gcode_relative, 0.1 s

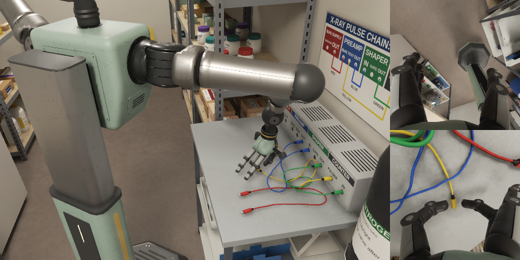R 355 -434 30, -4 10 -99, -89 46 8, 23, tips 0 -21 129, 23 101 131, 0 19 131, -23 102 129. L 373 357 327, 0 0 -100, 0 -100 0, 126, tips 0 76 145, 23 -74 147, 0 -74 147, -23 -74 147. Camera -592 -688 819, 73 42 -54, 47 -88 -4

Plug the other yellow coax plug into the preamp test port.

T1 G91 G1 X-0.6 Y0.0 Z-7.5 A0.0 B0.1 C0.3 S22.8
T2 G91 G1 X0.3 Y0.1 Z-0.1
